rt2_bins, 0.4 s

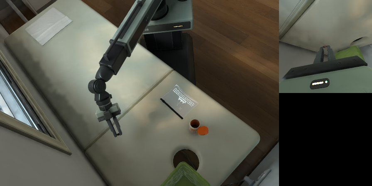R 791 -184 93, 65 24 -72, -35 94 0, 16. Camera 1094 147 1081, -46 -20 -87, -5 98 -20

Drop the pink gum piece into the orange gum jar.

0 119 193 135 132 119 134 223
